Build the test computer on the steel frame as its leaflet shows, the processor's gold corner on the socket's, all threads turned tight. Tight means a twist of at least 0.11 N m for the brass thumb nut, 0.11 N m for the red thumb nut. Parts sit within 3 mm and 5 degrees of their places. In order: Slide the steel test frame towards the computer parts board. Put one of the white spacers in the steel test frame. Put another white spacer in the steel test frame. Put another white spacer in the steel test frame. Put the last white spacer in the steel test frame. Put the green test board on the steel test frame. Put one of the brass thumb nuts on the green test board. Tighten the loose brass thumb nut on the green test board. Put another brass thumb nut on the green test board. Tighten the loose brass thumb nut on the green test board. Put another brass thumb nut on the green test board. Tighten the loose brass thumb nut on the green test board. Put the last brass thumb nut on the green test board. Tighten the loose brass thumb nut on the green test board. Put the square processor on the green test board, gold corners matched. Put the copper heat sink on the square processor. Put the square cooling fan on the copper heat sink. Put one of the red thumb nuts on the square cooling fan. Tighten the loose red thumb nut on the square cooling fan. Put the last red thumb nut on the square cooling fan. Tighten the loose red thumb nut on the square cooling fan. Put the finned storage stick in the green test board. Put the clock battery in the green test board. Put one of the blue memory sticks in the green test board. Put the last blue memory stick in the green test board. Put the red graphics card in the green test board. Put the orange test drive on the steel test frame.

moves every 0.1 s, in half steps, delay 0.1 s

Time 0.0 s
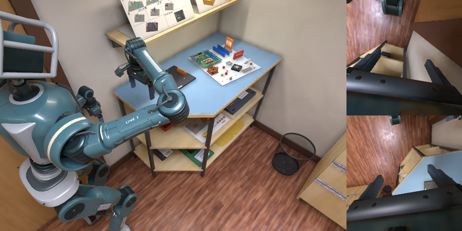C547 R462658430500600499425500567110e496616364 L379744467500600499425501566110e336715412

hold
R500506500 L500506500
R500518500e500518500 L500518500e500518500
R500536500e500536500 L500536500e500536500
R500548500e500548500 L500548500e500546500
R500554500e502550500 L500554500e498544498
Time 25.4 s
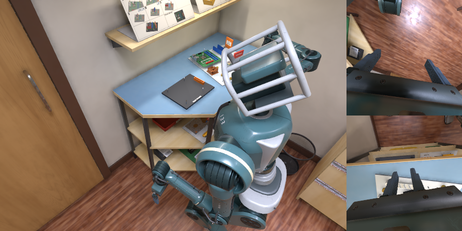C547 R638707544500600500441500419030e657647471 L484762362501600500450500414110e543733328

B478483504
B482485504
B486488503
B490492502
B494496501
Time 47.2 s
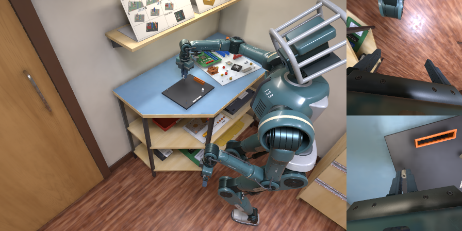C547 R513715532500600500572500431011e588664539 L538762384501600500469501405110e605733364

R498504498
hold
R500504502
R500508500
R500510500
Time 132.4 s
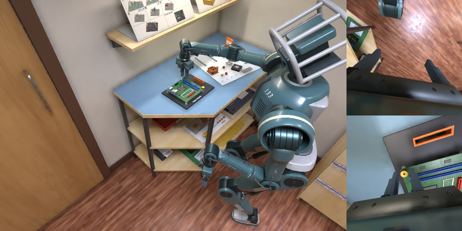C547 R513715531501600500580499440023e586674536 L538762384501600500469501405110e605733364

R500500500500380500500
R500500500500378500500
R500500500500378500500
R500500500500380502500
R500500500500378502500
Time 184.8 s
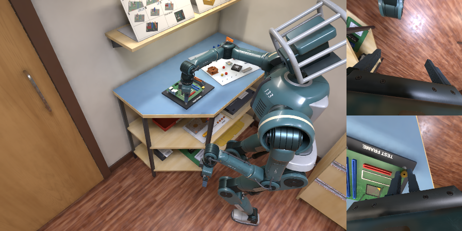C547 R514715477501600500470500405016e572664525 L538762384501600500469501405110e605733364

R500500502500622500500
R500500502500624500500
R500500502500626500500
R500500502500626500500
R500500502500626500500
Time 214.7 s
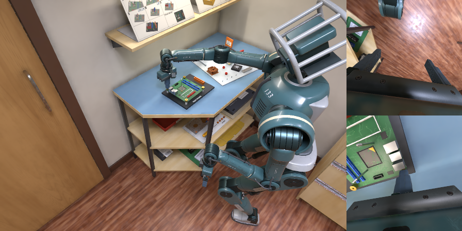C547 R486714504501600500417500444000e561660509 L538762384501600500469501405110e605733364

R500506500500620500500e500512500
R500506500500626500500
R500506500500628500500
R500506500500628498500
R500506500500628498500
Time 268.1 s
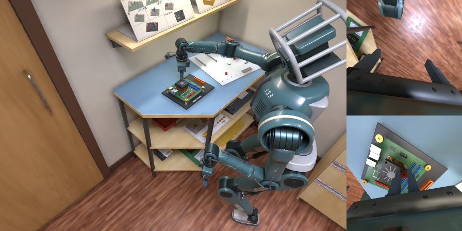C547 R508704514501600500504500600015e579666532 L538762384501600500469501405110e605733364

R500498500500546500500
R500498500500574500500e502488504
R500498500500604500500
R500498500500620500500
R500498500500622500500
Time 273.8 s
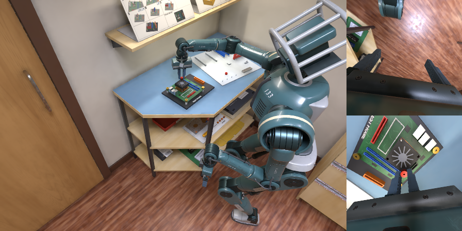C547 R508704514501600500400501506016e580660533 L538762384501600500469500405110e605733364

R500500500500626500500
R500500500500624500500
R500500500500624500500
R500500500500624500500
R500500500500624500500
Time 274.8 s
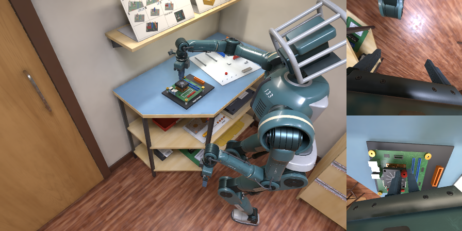C547 R508704514501600499556500583016e580663533 L538762384501600500469501405110e605733364

R500500500500626498500
R500500500500624498500
R500500500500624500500
R500500500500622500500
R500500500500616500500
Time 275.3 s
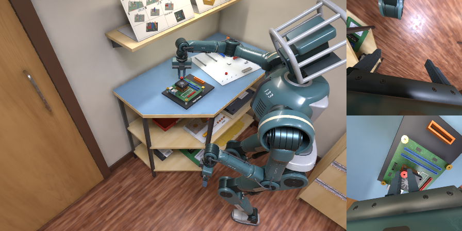C547 R508704514501600500597499475015e579665532 L538762384501600500469501405110e605733364

R500500500500602500500
R500500500500564500500
R500500500500526500500
hold
hold
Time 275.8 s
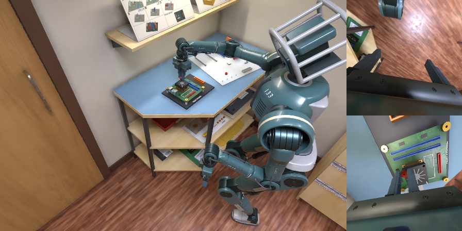C547 R508704514500600500566499425015e579665532 L538762384501600500469501405110e605733364

R500500500500476500510
R500500500500448500508
R500500500500414500500
R500500500500392500500
R500500500500380500500
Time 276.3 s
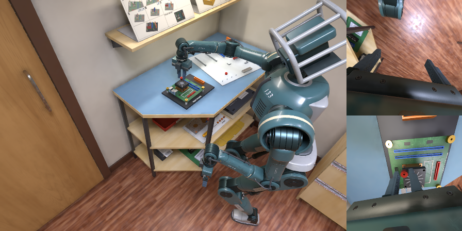C547 R508704514501600500592499460023e579664532 L538762384501600500469501405110e605733364

R500500500500376500500
R500500500500376500500
R500500500500378500500
R500500500500378500500
R500500500500378500500
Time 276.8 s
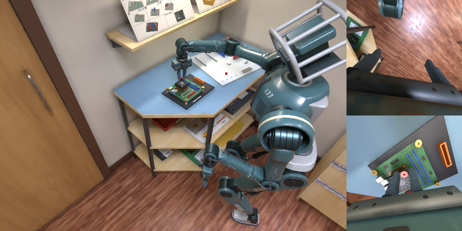C547 R508704514501600500578499563023e579663532 L538762384501600500469501405110e605733364

R500500500498376500500
R500500500498376500500
R500500500500378502500
R500498500500378502500
R500500500500378500500
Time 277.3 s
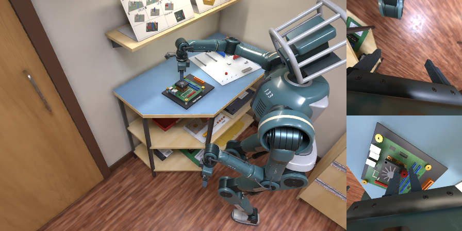C547 R508704514501600500491500600023e580662533 L538762384501600500469501405110e605733364

R500500500500378500500
R500500500500376500500
R500500500500378500500
R500500500500378500500
R500500500498378500500
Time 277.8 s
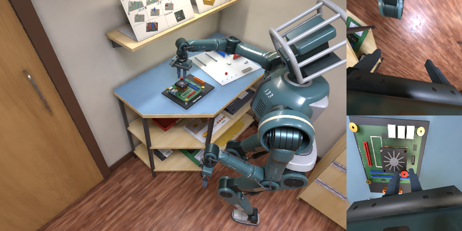C547 R508704514501600500407501537023e580660533 L538762384501600500469501405110e605733364

R500500500498378500500
R500500500500376500500
R500500500500378500500
R500500500500376500500
R500500500500378500500
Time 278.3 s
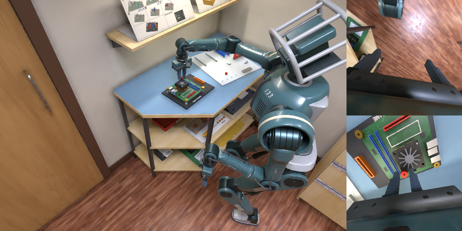C547 R508704514501600500432500427023e580659533 L538762384501600500469501405110e605733364

R500500500500386500500
R500500500500426500500
R500500500500470500500
hold
hold
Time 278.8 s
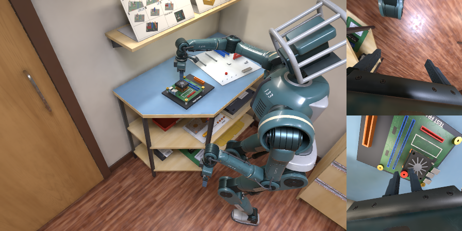C547 R508704514501600500492500400023e580659533 L538762384501600500469501405110e605733364

R500500500500524500485
R500500500500552500500
R500500500500584500500
R500500500500608500500
R500500500500622500500
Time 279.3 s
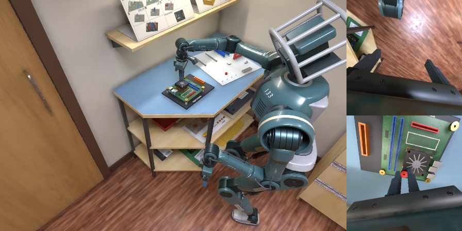C547 R508704514501600500450500413016e580659533 L538762384501600500469501405110e605733364

R500500500500624500500
R500500500500626500500
R500500500500626500500
R500500500500624500500
R500500500500624498500
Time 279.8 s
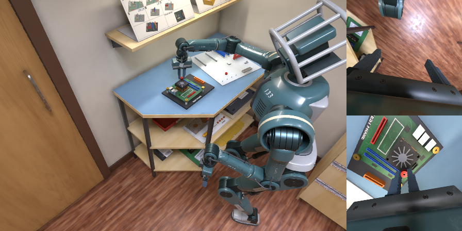C547 R508704514500600500400501506016e580660533 L538762384501600500469501405110e605733364

R500500500500624498500
R500500500500624500500
R500500500500626500500
R500500500500624500500
R500500500500624500500
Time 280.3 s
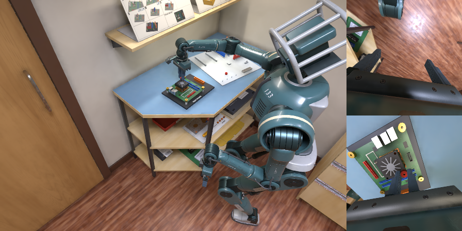C547 R508704514501600500461501592016e580661533 L538762384501600500469501405110e605733364

R500500500500624500500
R500500500500624498500
R500500500500626498500
R500500500500626500500
R500500500502626500500
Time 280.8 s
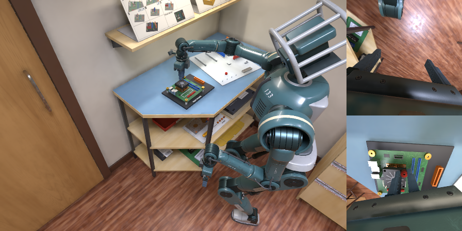C547 R508704514501600499565500576016e580663532 L538762384501600500469501405110e605733364

R500500500502624500500
R500500500500624500500
R500500500500624500500
R500500500500624500500
R500500500500618500500
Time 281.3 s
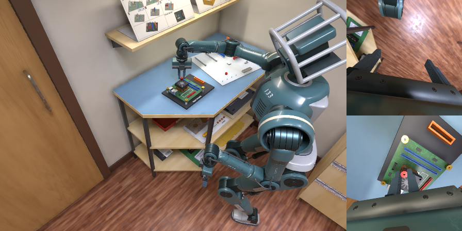C547 R508704514501600500599499486016e579664532 L538762384501600500469501405110e605733364

R500500500500604500500
R500500500500564500500
R500500500500526500500
hold
hold
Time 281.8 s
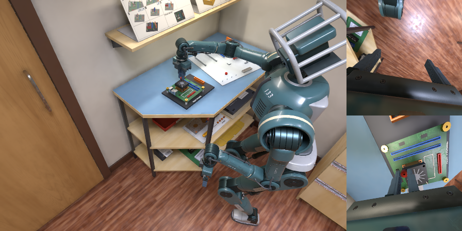C547 R508704514501600500566500425016e579666532 L538762384501600500469501405110e605733364

R500500500500476500510
R500500500500448500508
R500500500500414500500
R500500500500392500500
R500500500500380500500
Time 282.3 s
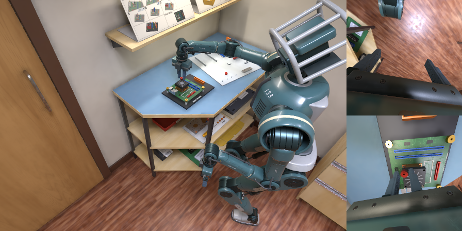C547 R508704514501600500592499460024e579665532 L538762384501600500469501405110e605733364

R500500500500378500500
R500500500500376500500
R500500500498378500500
R500500500498378500500
R500500500500378500500
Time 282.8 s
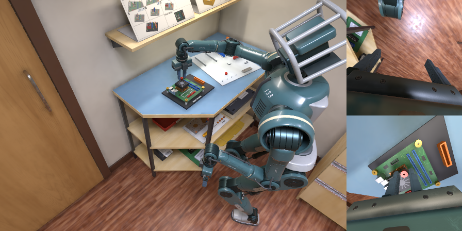C547 R508704514501600500584499554024e579663532 L538762384501600500469501405110e605733364

R500500500500376500500
R500500500500376500500
R500500500500378502500
R500500500500376502500
R500500500500378500500
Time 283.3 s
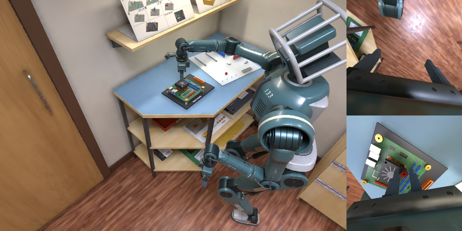C547 R508704514500600500480500598024e580661533 L538762384501600500469501405110e605733364

R500500500500378500500
R500500500498378500500
R500500500500376500500
R500500500500376500500
R500500500500376500500
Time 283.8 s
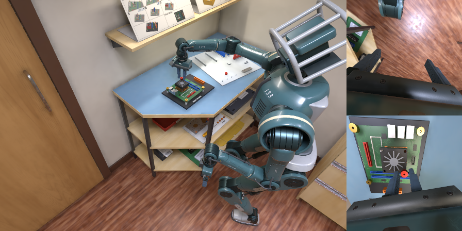C547 R508704514501600500404501527024e580660533 L538762384501600500469501405110e605733364

R500500500500378500500
R500500500500378500500
R500500500500378500500
R500500500500376500500
R500500500500378500500
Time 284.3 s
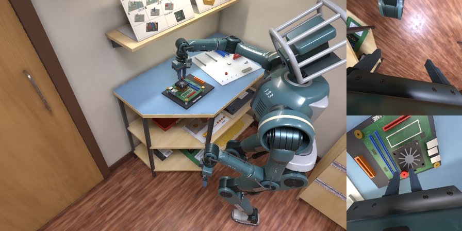C547 R508704514501600500425500434024e580659533 L538762384501600500469501405110e605733364

R500500500500386500500
R500500500500426500500
R500500500500470500500
hold
hold
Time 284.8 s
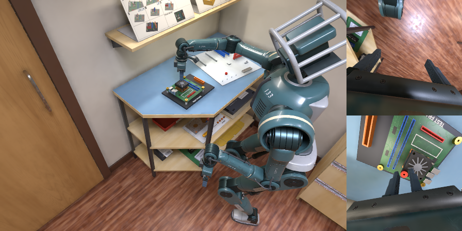C547 R508704514501600500491500400024e580659533 L538762384501600500469501405110e605733364

R500500500500524500485
R500500500500550500500
R500500500500584500500
R500500500500608500500
R500500500500622500500
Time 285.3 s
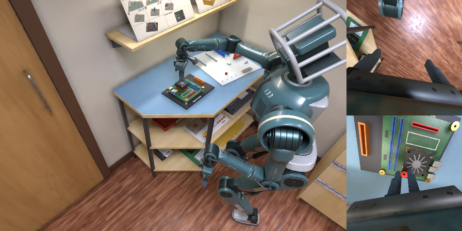C547 R508704514501600500450500413016e580659533 L538762384501600500469501405110e605733364

R500500500500626500500
R500500500500626500500
R500500500500624500500
R500500500500624500500
R500500500500624500500
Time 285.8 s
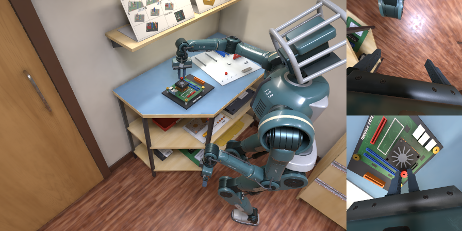C547 R508704514501600500400501506016e580660533 L538762384501600500469501405110e605733364

R500500500500624500500
R500500500500624500500
R500500500500626500500
R500500500500624500500
R500500500500626500500
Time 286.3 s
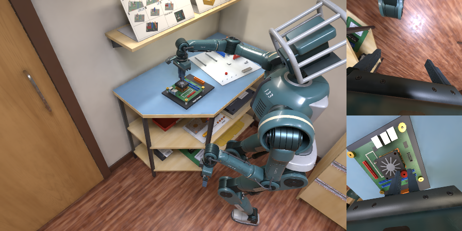C547 R508704514501600500451500587016e580661533 L538762384501600500469501405110e605733364

R500500500500626500500
R500500500500624500500
R500500500500624500500
R500500500500626500500
R500500500500626500500
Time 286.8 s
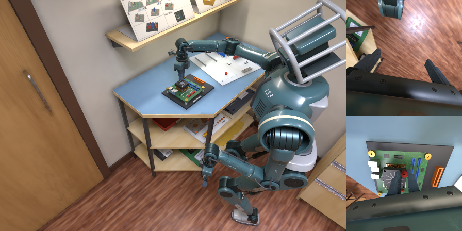C547 R508704514501600500565500576016e580663532 L538762384501600500469501405110e605733364

R500500500500624500500
R500500500500624500500
R500500500500626500500
R500500500500622500500
R500500500500616500500
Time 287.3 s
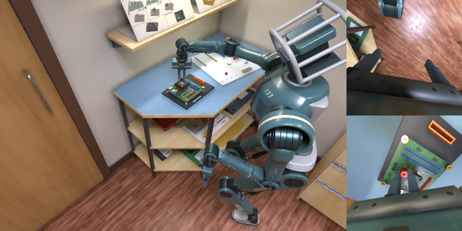C547 R508704514501600500597499475016e579665532 L538762384501600500469501405110e605733364

R500500500500604500500
R500500500500564500500
hold
R500500500500504500500
hold
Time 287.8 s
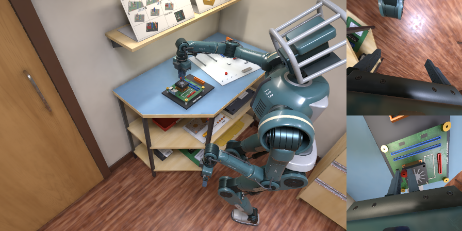C547 R508704514500600500566500425016e579666532 L538762384501600500469501405110e605733364

hold
R500500500500476500510
R500500500500448500508
R500500500500414500500
R500500500500392500500
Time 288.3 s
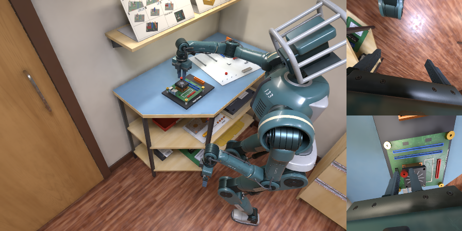C547 R508704514501600500587499451024e579665532 L538762384501600500469501405110e605733364

R500500500500380500500
R500500500500378500500
R500500500500376500500
R500500500500378500500
R500500500500378500500
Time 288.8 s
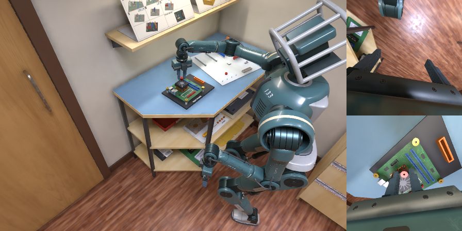C547 R508704514501600500589499545024e579664532 L538762384501600500469501405110e605733364

R500500500500378500500
R500500500498376500500
R500500500498376500500
R500500500500376500500
R500500500500378500500
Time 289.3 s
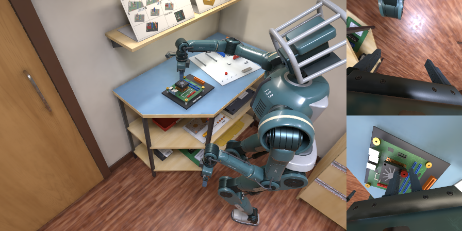C547 R508704514501600500501500600024e580662533 L538762384501600500469501405110e605733364

R500500500500378500500
R500500500500378500500
R500500500500378500500
R500500500498378500500
R500500500498376500500
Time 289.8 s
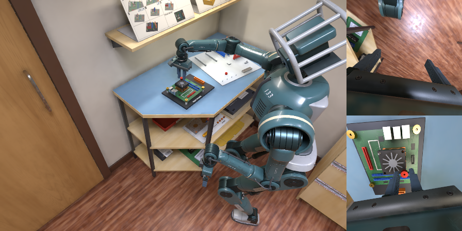C547 R508704514501600500412501547024e580661533 L538762384501600500469501405110e605733364

R500500500498376500500
R500500500500378500500
R500500500500378502500
R500498500500378502500
R500498500500376500500
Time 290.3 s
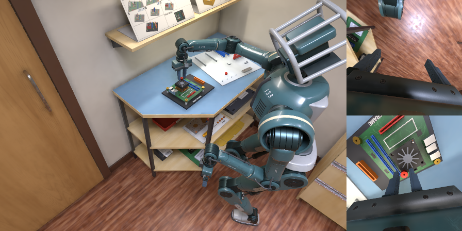C547 R508704514500600500424500435024e580660533 L538762384501600500469501405110e605733364

R500500500500376500500
R500502500500384500500
R500500500500426500500
R500500500
R500500500500496500500
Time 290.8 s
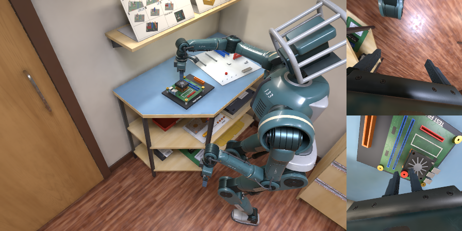C547 R508704514501600500491500400024e580659533 L538762384501600500469501405110e605733364

hold
R500500500500504500485
R500500500500524500500
R500500500500548500500
R500500500500582500500
R500500500500608498500
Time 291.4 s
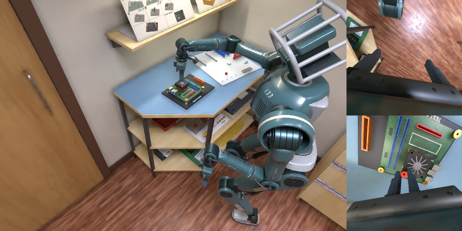C547 R508704514500600500469500405016e580659533 L538762384501600500469501405110e605733364

R500500500500622498500
R500500500500624500500
R500500500500624500500
R500500500500624500500
R500500500500624500500
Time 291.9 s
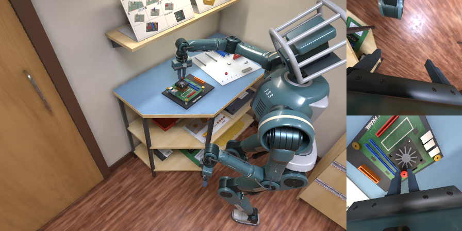C547 R508704514501600499401501483016e580660533 L538762384501600500469501405110e605733364

R500500500500626500500
R500500500500626498500
R500500500500626498500
R500500500500624498500
R500500500500624500500
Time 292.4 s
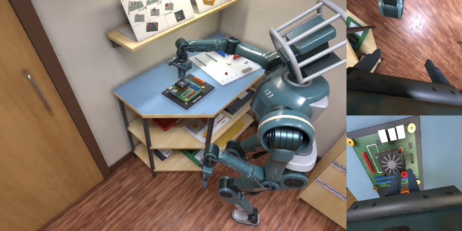C547 R508704514501600500433501574016e580661533 L538762384501600500469501405110e605733364

R500500500500624500500
R500500500500620500500
R500500500500598498500
R500500500500576498500
R500500500500562500500
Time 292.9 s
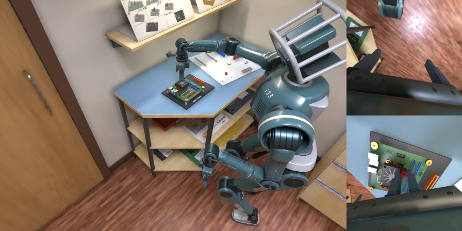C547 R508704514501600499536500593016e580663533 L538762384501600500469501405110e605733364

R500500500502558500500
R500500500502558500500
R500500500500558500500
R500500500500558500500
R500500500500558500500
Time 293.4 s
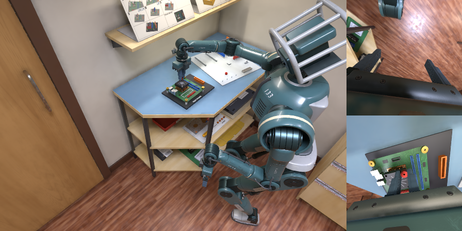C547 R508704514501600500578500563016e580663532 L538762384501600500469501405110e605733364

R500500500500558500500
R500500500500560500500
R500500500500558500500
R500500500500558498500
R500500500500560498500
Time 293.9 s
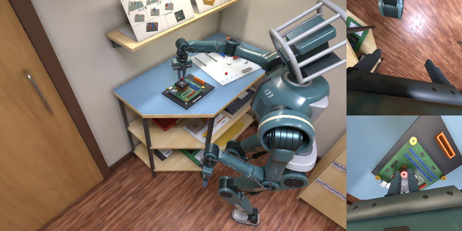C547 R508704514500600500598500520016e579664532 L538762384501600500469501405110e605733364

R500500500500558500500
R500500500500548500500
R500500500500536500500
R500500500500530500500
R500500500500530500500
